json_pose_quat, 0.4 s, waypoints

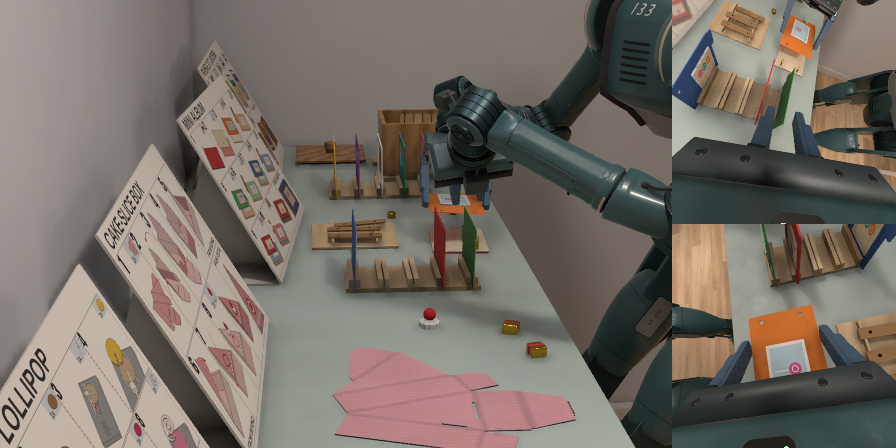R 386 -71 75, 7 65 -75, 100 -3 6, 93. L 407 197 161, -7 -72 -70, -99 -3 13, 26. Base. Camera 644 1780 597, -3 -96 -29, -100 3 -2
{"right": {"position": [0.386, -0.071, 0.075], "rotation": [0.223, -0.664, -0.661, -0.271], "gripper": 0.093}, "left": {"position": [0.407, 0.197, 0.161], "rotation": [0.311, 0.680, -0.621, 0.235], "gripper": 0.026}, "base": [0.000, 0.000, 0.000]}

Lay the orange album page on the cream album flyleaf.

{"right": {"position": [0.382, -0.078, 0.048], "rotation": [0.236, -0.681, -0.646, -0.250], "gripper": 0.090}, "left": {"position": [0.391, 0.209, 0.132], "rotation": [0.257, 0.648, -0.660, 0.280]}}
